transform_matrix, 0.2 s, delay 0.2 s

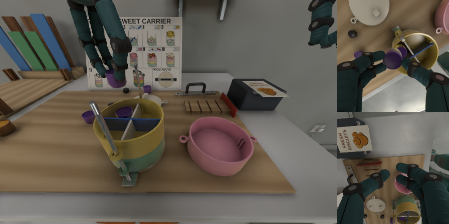R 404 -249 223, 1 0 -100, -100 2 -1, 10, tips 0 -14 146, 12 14 147, -12 13 147. L 403 100 171, 0 0 -100, -67 -74 0, 25, tips 0 23 145, 12 -21 146, -12 -18 146. Base. Head 0 37. Camera 195 0 232, 80 0 -60, 0 -100 0
right matrix: -0.024 -1.000 0.007 0.404 -1.000 0.024 -0.002 -0.249 0.002 -0.007 -1.000 0.223; gripper: 0.010; thumb: 0.000 -0.014 0.146; index: 0.012 0.014 0.147; middle: -0.012 0.013 0.147
left matrix: 0.744 -0.669 0.004 0.403 -0.669 -0.744 -0.004 0.100 0.006 0.000 -1.000 0.171; gripper: 0.025; thumb: 0.000 0.023 0.145; index: 0.012 -0.021 0.146; middle: -0.012 -0.018 0.146
base: 0.000 0.000 0.000
head: -0.001 0.649

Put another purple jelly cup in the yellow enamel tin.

right index: 0.012 0.013 0.147
left matrix: 0.840 -0.542 0.001 0.373 -0.542 -0.840 -0.003 0.051 0.002 0.002 -1.000 0.166; gripper: 0.010; thumb: 0.000 0.013 0.142; index: 0.012 -0.012 0.143; middle: -0.012 -0.010 0.144
